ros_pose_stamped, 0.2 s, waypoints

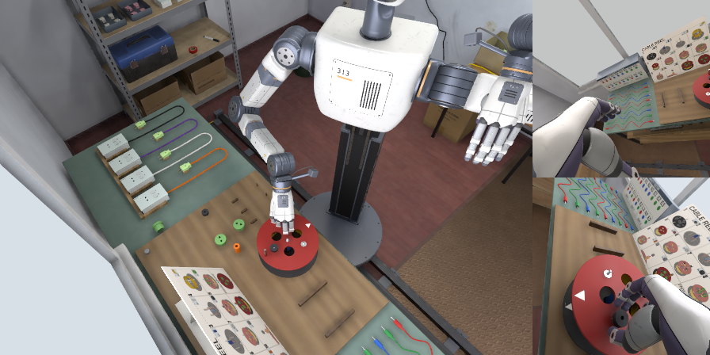R 393 -100 103, 0 -1 -100, 89 46 -1, 31, tips 15 24 124, 24 69 125, 6 70 125, -10 40 64, -21 39 58. L 250 299 568, 0 0 -100, -100 0 0, 96, tips 15 12 123, 21 -106 124, 4 -106 125, -13 -107 122, -28 -104 102. Base. Camera 908 164 1177, -49 -32 -81, -46 89 -7
right_pose: {position: {x: 0.3932, y: -0.1001, z: 0.1025}, orientation: {x: 0.519, y: 0.854, z: -0.005, w: 0.003}}
right_gripper: {position: 0.0309}
right_thumb: {thumb_x: 0.0148, thumb_y: 0.0239, thumb_z: 0.1242}
right_index: {index_x: 0.0239, index_y: 0.0695, index_z: 0.1253}
right_middle: {middle_x: 0.0063, middle_y: 0.0700, middle_z: 0.1254}
right_ring: {ring_x: -0.0096, ring_y: 0.0403, ring_z: 0.0642}
right_little: {little_x: -0.0215, little_y: 0.0390, little_z: 0.0584}
left_pose: {position: {x: 0.2495, y: 0.2994, z: 0.5685}, orientation: {x: 0.707, y: -0.707, z: 0.000, w: 0.000}}
left_gripper: {position: 0.0960}
left_thumb: {thumb_x: 0.0151, thumb_y: 0.0120, thumb_z: 0.1231}
left_index: {index_x: 0.0211, index_y: -0.1057, index_z: 0.1242}
left_middle: {middle_x: 0.0040, middle_y: -0.1062, middle_z: 0.1253}
left_ring: {ring_x: -0.0125, ring_y: -0.1069, ring_z: 0.1215}
left_little: {little_x: -0.0281, little_y: -0.1044, little_z: 0.1022}
base: {forward: 0.0000, left: 0.0000, turn_left: 0.000}

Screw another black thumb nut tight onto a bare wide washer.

right_pose: {position: {x: 0.3928, y: -0.1011, z: 0.1025}, orientation: {x: 0.297, y: 0.955, z: -0.004, w: -0.001}}
right_gripper: {position: 0.0312}
right_thumb: {thumb_x: 0.0153, thumb_y: 0.0229, thumb_z: 0.1243}
right_index: {index_x: 0.0238, index_y: 0.0695, index_z: 0.1252}
right_middle: {middle_x: 0.0063, middle_y: 0.0699, middle_z: 0.1254}
right_ring: {ring_x: -0.0104, ring_y: 0.0407, ring_z: 0.0648}
right_little: {little_x: -0.0206, little_y: 0.0393, little_z: 0.0589}
left_pose: {position: {x: 0.2497, y: 0.3002, z: 0.5683}, orientation: {x: 0.707, y: -0.707, z: 0.000, w: 0.000}}
